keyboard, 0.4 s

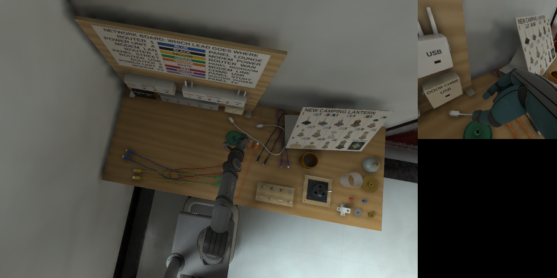R 152 1168 242, -28 74 61, 93 6 36, 14, tips 13 21 105, 13 59 106, 5 36 62. Base. Camera 1356, 1 98 19, 100 -1 0

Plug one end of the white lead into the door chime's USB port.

> d6 f2 w8 i6 q10 j1
